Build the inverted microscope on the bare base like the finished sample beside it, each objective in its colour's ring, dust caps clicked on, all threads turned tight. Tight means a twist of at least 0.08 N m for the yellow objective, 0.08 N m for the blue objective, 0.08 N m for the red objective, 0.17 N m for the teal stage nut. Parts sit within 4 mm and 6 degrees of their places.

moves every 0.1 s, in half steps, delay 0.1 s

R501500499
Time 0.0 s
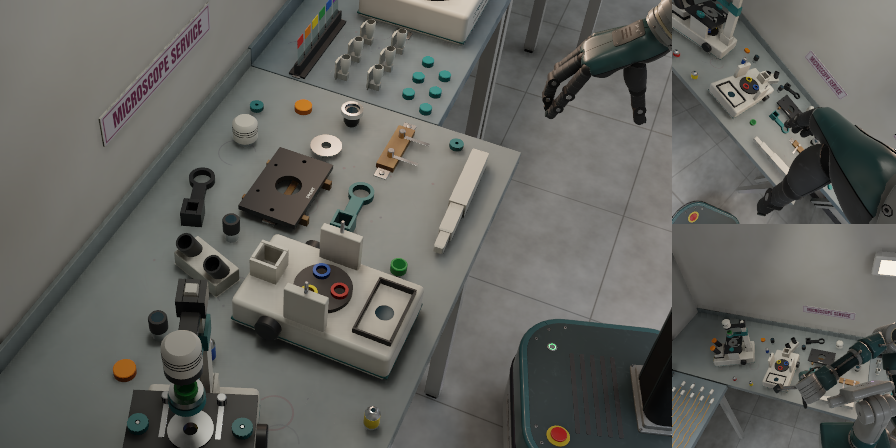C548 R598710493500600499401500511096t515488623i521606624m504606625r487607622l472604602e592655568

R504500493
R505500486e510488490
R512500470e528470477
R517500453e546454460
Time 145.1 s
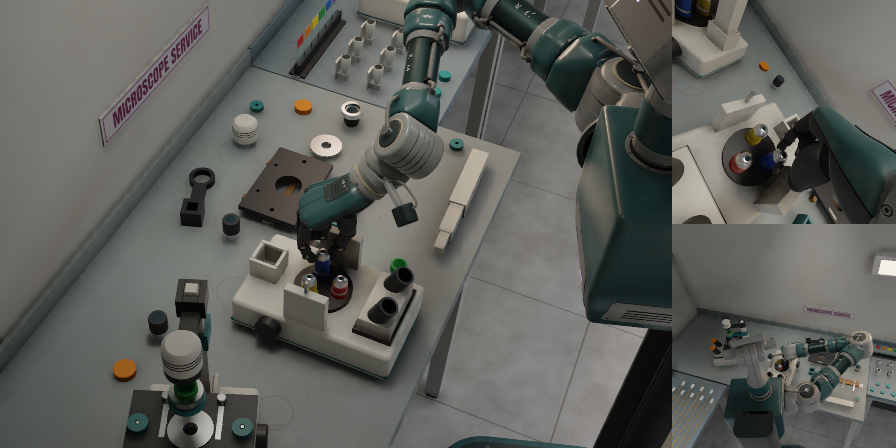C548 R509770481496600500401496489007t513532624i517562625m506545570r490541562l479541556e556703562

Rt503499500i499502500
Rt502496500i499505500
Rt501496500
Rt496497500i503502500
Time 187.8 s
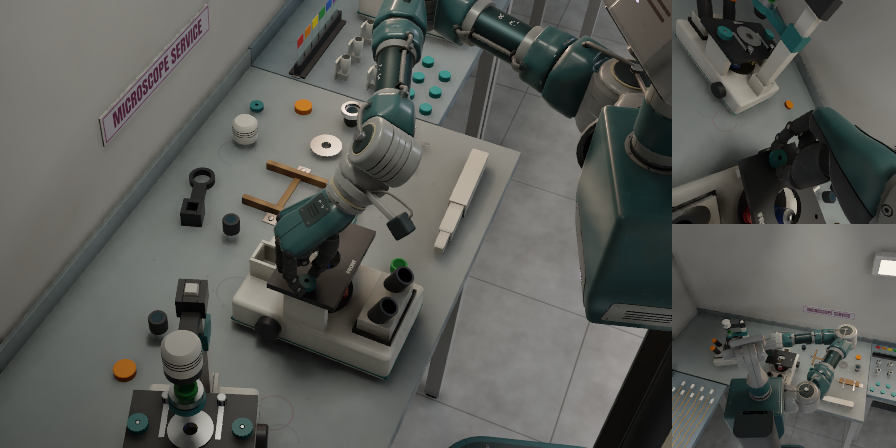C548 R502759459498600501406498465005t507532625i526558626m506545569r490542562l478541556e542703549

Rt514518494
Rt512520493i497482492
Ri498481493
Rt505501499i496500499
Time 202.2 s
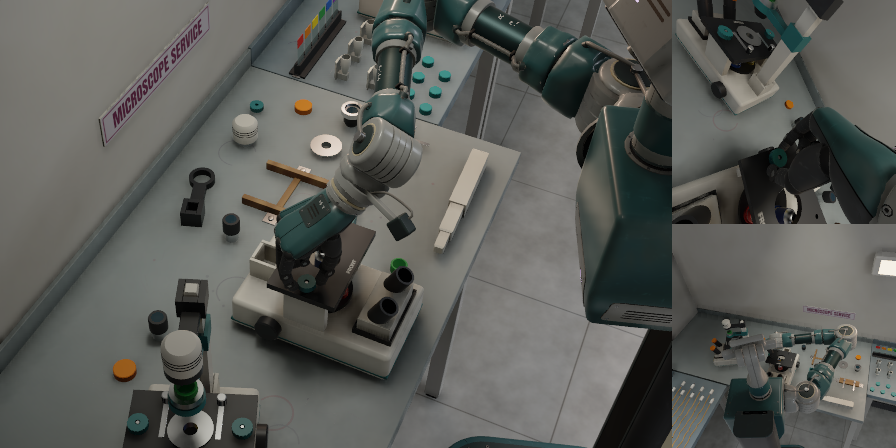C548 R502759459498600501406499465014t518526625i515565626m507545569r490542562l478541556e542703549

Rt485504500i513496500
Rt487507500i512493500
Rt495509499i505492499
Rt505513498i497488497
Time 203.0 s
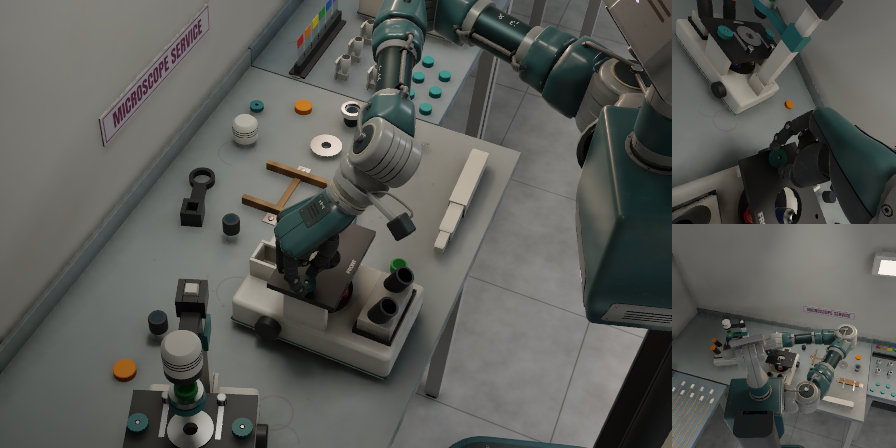C548 R502759459498600501406498465001t504535624i529556625m506545569r490542562l478541556e542703549

Rt514513496i493486493
Rt514514495i493485493
Rt514516495i493485493
Rt513517494i494484493
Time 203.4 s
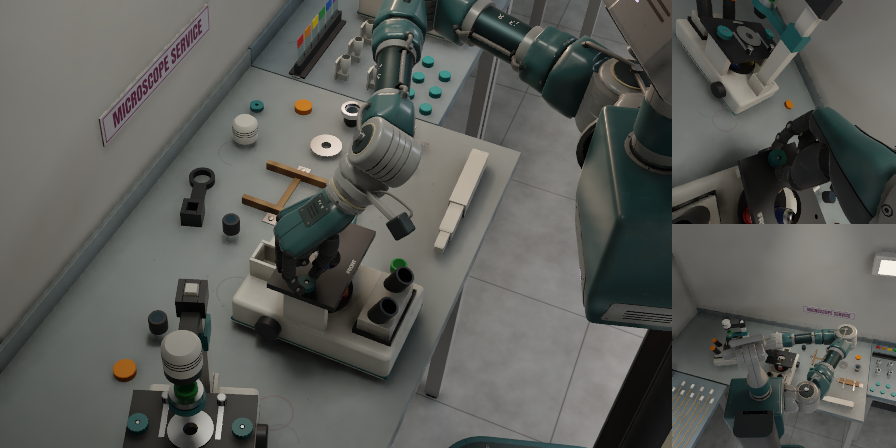C548 R502759459498600501406498465005t508531624i526559626m506545569r490542562l478541556e542703549

R503500497t512519493i495483493
hold
Rt504500500i496500500
Rt502498500i499503500
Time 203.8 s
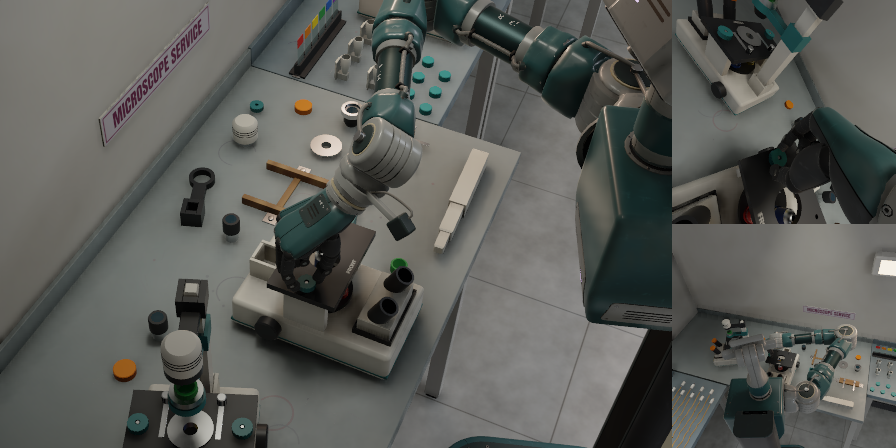C548 R502759459498600501406498465009t516529625i516561626m507545569r490542562l478541556e542703549

Rt501496500i499504500
Rt500497499i502503499
Rt493499500i507501500
Rt487503500i513498500
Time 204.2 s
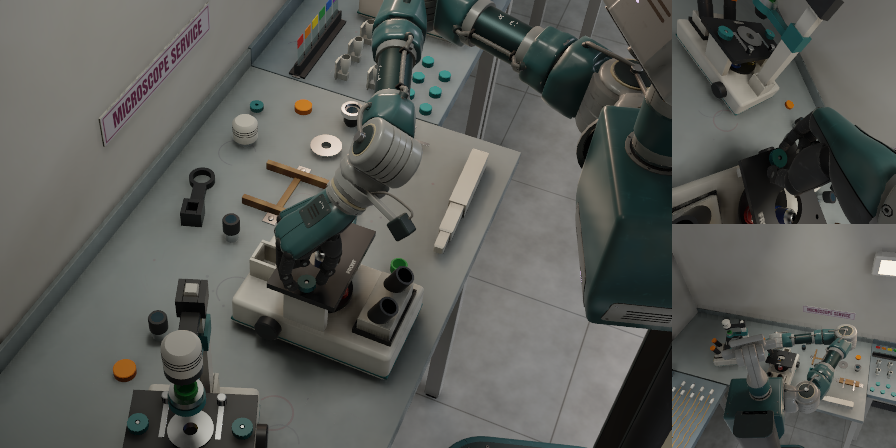C548 R502759459498600501406499465015t517525624i515565626m507545569r490542562l478541556e542703549

Rt485507500i513494500
Rt491508499i508493499
Rt501511499i500490498
Rt510515498i493485496
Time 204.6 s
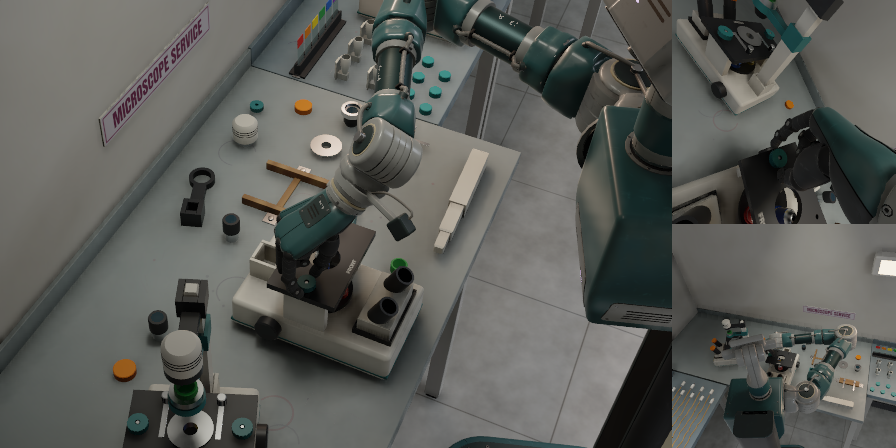C548 R502759459498600501406499465007t502531624i530560625m506545569r490542562l478541556e542703549

Rt513516497i491483494
Rt515511498i493486495
Ri493487495
Rt515512497i493486494
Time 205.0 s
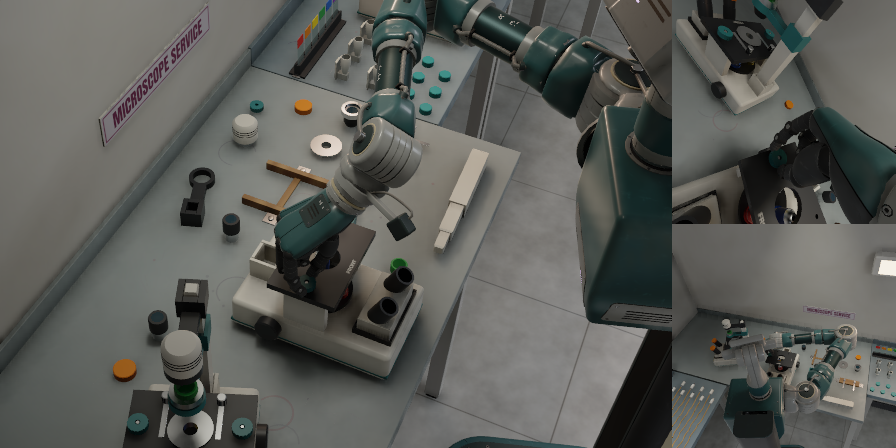C548 R502759459498600501406499465002t505534624i528557625m506545569r490542562l478541556e542703549

Rt514514495i492485493
Rt514516495
Rt514517494i494484493
Rt513519493
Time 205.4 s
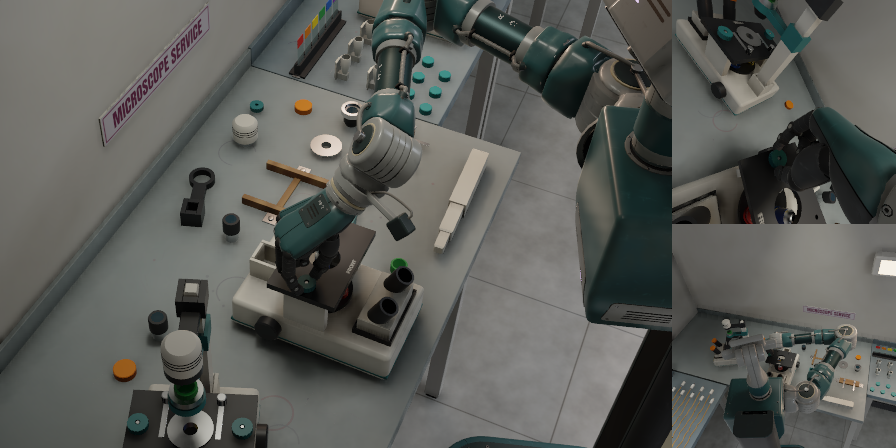C548 R502759459498600501406498465007t509530625i523560626m506545569r490542562l478541556e542703549

Ri497482493
hold
Rt504500499i498501499
Rt502497500i499504500
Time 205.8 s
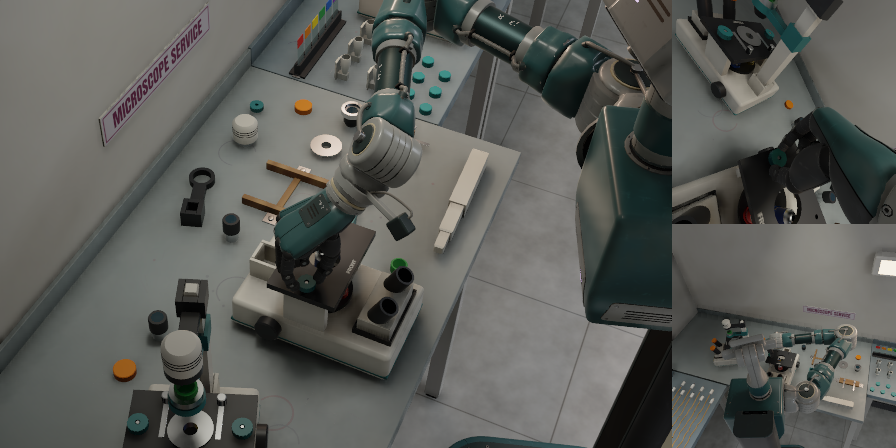C548 R502759459498600501406498465010t516528625i516562626m507545569r490542562l478541556e542703549

Ri500504500
Rt496498500i505502500
Rt489501500i511499500
Rt485505500i514495500
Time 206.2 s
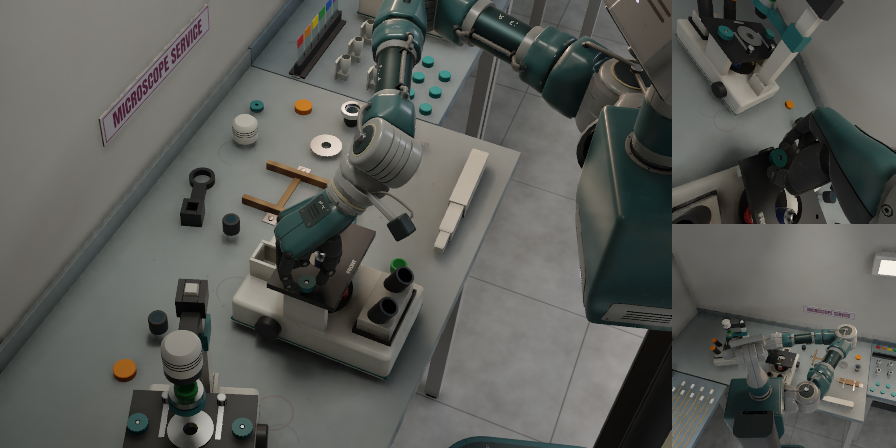C548 R503759459498600501406499465015t517525625i517566626m507545569r490542562l478541556e542703549

Rt487507500i511493500
Rt497509499i503491499
Rt507514498i495487496
Rt513517497i491483494
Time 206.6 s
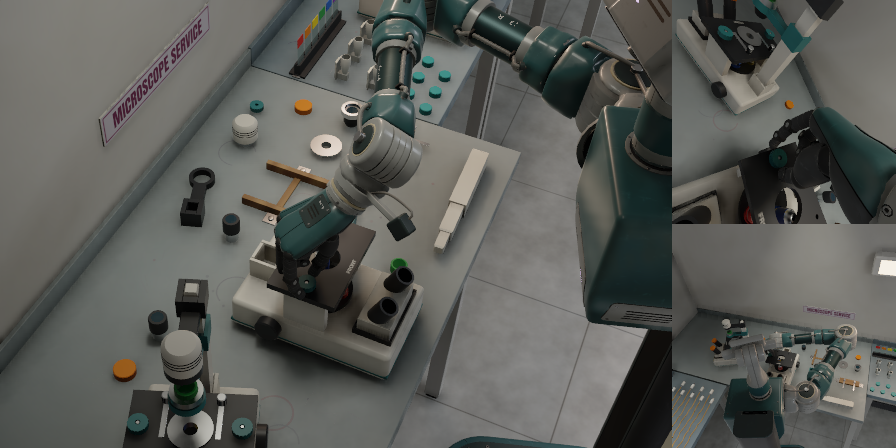C548 R502759459498600501406499465005t502532625i531559626m506545569r490542562l478541556e542703549

Rt515511498i492486495
Rt515511498
Rt515512497
Rt514514496i493485493
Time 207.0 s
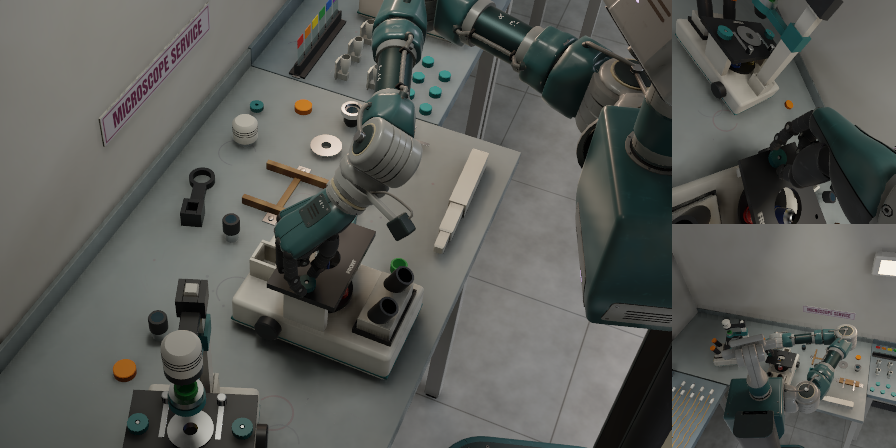C548 R502759459498600501406498465004t506533625i528557626m506545569r490542562l478541556e542703549

Rt513516495i492485493
Rt513517494i493484492
Rt512518493i495483492
Rt510520493i497482493
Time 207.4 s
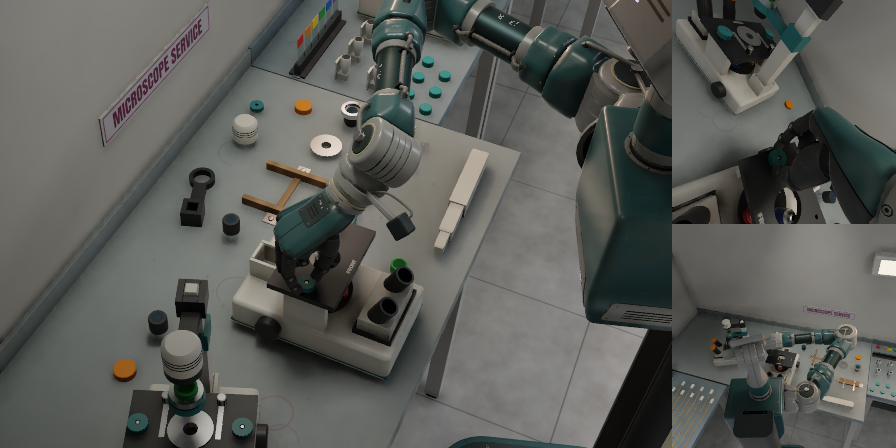C548 R502759459498600501406498465008t512530625i522560626m506545569r490542562l478541556e542703549

Rt509520493
Rt503500500i496501500
Rt501497499i497503499
Rt501496499i498504499
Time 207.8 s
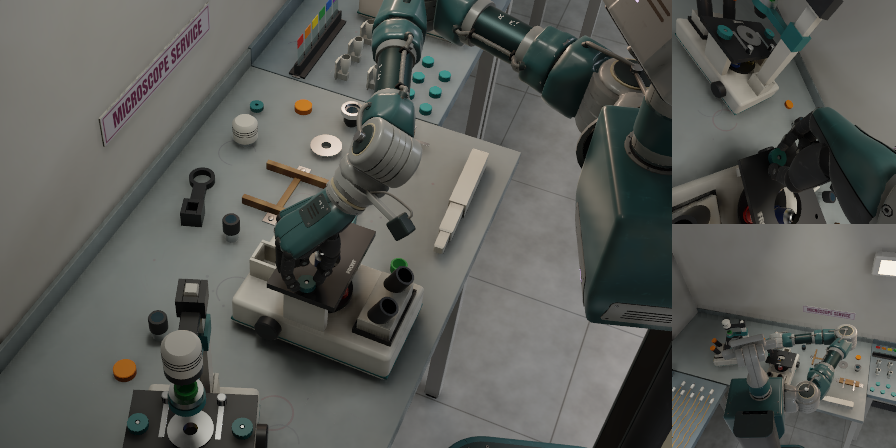C548 R502759459498600501406499465010t517529625i517562626m507545569r490542562l478541556e542703549

Rt498497500i502503500
Rt491500500i508501500
Rt486504500i513497500
R501500499t486507500i513494500
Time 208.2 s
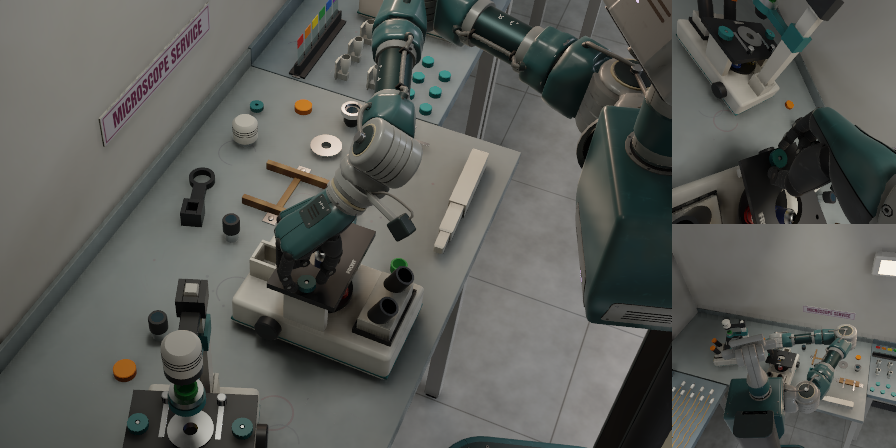C548 R502759459498600501406499465015t514525624i519566626m507545569r490542562l478541556e542703549

Rt493508500i507492500
Rt503511499i498489498
Rt511515497i492484495
Rt513516497i491484494
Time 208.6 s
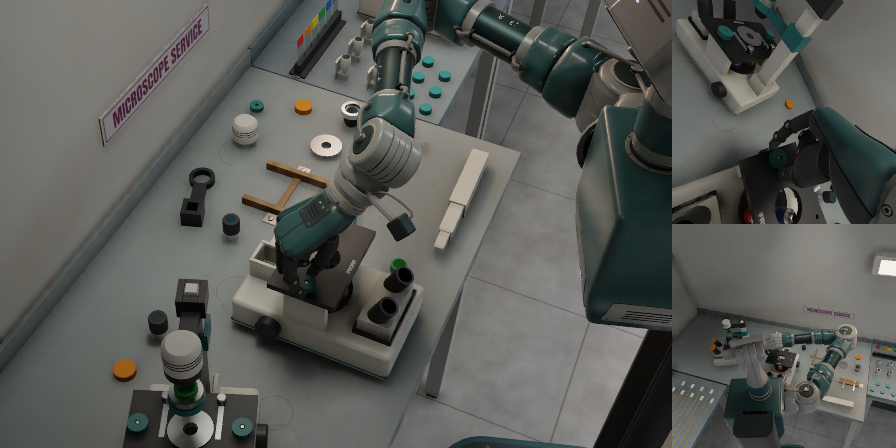C548 R502759459498600501406499465002t503534624i530557625m506545569r490542562l478541556e542703549

Rt515511498i493487495
hold
Rt515513496
Ri494485493
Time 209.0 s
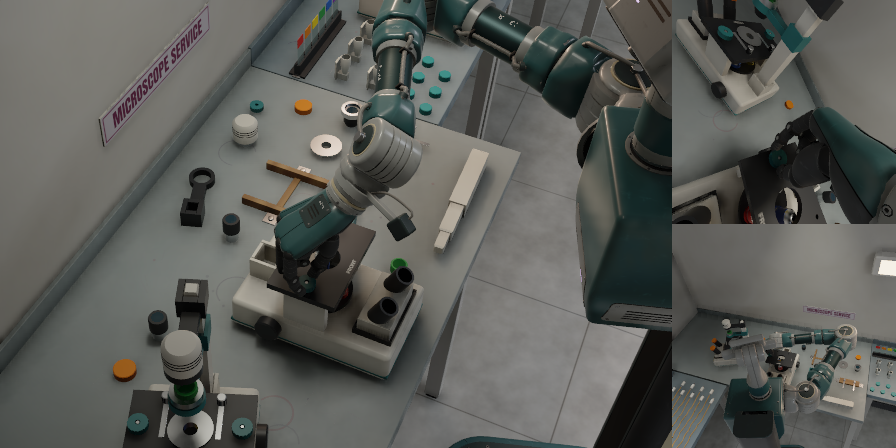C548 R502759459498600501406498465003t506533625i527558626m506545569r490542562l478541556e542703549

Rt514516494i493485492
hold
Rt512518493i495483493
Rt511520493
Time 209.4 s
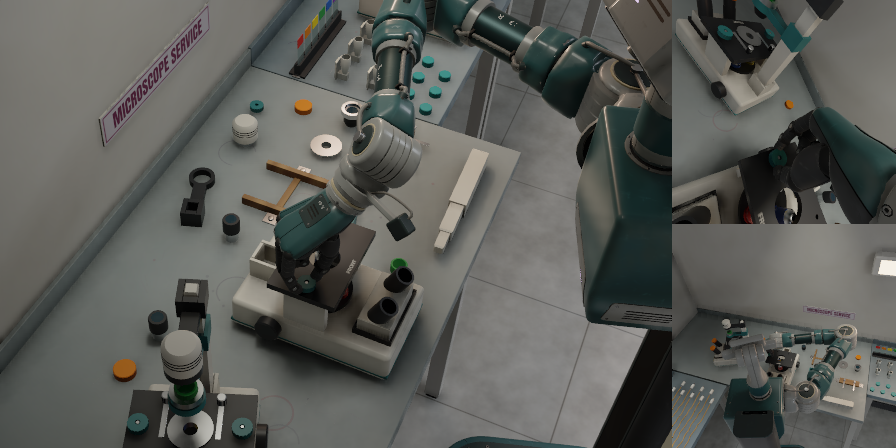C548 R502759459498600501406499465008t511530625i521561626m506545569r490542562l478541556e542703549

hold
Rt503499500i498502500
Rt502496500i499504500
Rt500496500i500504500
